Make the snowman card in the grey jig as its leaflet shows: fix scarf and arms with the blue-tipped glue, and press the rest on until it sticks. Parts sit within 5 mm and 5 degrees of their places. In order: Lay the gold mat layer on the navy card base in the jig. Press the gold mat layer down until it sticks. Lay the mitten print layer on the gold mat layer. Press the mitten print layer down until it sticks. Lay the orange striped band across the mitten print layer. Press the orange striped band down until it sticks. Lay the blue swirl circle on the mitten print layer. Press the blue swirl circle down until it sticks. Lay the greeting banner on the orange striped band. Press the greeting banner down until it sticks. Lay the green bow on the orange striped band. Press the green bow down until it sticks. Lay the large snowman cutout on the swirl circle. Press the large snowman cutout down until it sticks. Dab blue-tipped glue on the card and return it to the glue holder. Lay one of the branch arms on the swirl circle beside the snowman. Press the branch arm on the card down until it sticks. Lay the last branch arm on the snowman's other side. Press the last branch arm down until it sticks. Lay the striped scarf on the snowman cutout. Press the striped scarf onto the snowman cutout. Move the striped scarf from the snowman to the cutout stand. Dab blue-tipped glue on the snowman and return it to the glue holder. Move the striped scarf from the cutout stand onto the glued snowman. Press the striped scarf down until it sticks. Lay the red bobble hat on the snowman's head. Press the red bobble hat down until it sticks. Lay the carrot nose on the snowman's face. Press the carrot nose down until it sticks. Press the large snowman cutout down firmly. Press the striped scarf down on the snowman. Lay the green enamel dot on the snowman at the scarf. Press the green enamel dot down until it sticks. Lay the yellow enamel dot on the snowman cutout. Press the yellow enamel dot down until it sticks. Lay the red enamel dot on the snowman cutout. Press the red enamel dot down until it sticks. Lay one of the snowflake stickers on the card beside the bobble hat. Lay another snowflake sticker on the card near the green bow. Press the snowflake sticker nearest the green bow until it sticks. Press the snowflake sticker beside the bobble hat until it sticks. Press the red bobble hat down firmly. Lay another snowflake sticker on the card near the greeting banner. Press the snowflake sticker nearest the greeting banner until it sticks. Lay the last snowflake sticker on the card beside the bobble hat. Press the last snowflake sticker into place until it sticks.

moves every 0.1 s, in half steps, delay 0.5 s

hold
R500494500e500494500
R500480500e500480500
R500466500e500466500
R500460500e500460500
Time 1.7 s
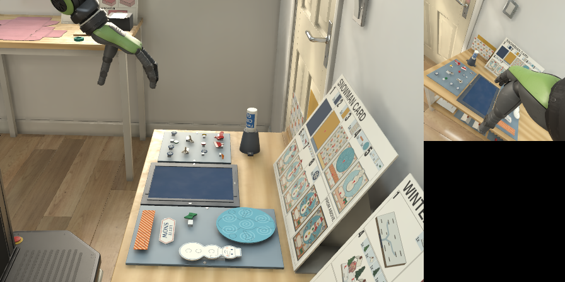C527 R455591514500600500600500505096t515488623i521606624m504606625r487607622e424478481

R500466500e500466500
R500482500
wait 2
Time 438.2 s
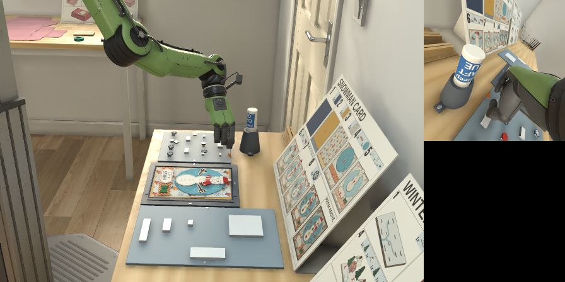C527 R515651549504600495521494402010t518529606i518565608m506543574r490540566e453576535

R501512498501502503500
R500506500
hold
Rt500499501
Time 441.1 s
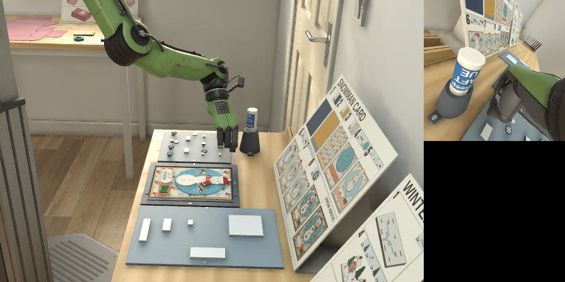C527 R517651545506600494523493403006t518532606i518562608m506544566r490542558e454575534

R504506506500492504500t500501499
R504506506500494504500i501498499
hold
hold
hold
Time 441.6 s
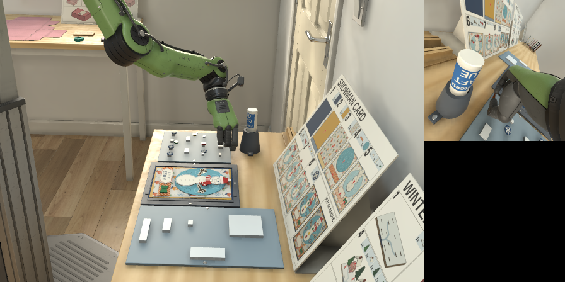C527 R517651546506600494524493403006t518531606i518562608m506544567r490542560e454575533

hold
hold
R501500498
hold
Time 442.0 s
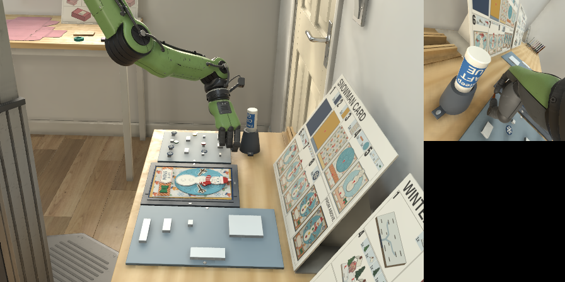C527 R518652547503600495527494404006t518532606i518562608m506544568r490542560e454575534

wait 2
B500500496
B500500482
B500500463
R499500497 B500500446
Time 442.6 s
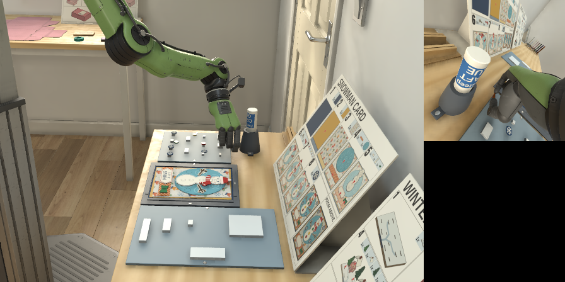C527 R518652546504600495527494404006t518532606i519562608m506544568r490542560e454575534

B500500437
R499500497 B500500436
B500500442
B500500456
B500500475
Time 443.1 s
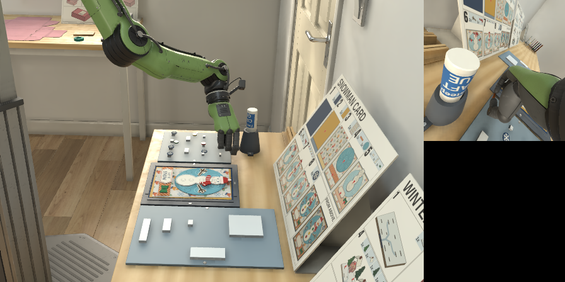C527 R517652539503600494522494403006t518532606i519562608m506544568r490542560e452575530

hold
R501498504
hold
hold
